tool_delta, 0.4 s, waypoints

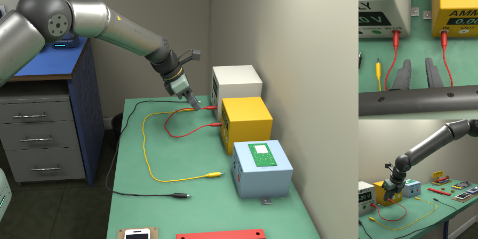R 43 537 940, 51 86 8, 15 0 -99, 24. Base. Camera 624, -1 53 85, 100 1 0

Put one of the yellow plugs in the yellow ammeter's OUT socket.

R463396500510504485500 B500500500
